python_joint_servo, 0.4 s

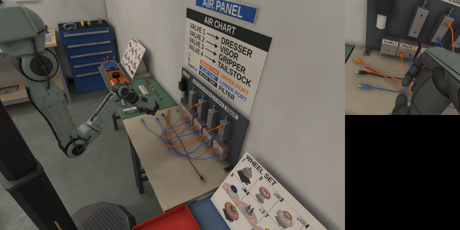R joints 1 -3 128 -13 -85 45, 550 -26 150, 22 21 -95, 73 -68 1, 8, tips 22 37 128, 23 76 131, 8 52 89, -14 49 79. Torso joints 744. Base. Camera -123 -789 889, 61 52 -60, 65 -76 1
arm.servo_j([0.015, -0.057, 2.228, -0.234, -1.485, 0.777])
arm.gripper.move(0.008)
arm.move_thumb(0.022, 0.037, 0.128)
arm.move_index(0.023, 0.076, 0.131)
arm.move_middle(0.008, 0.052, 0.089)
arm.move_ring(-0.014, 0.049, 0.079)
torso.move(0.744)
base.move(0.000, 0.000, 0.000)

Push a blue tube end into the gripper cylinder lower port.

arm.servo_j([-0.062, -0.066, 2.058, -0.137, -1.297, 0.681])
arm.gripper.move(0.009)
arm.move_index(0.024, 0.077, 0.131)
arm.move_middle(0.008, 0.052, 0.090)
arm.move_ring(-0.014, 0.048, 0.079)
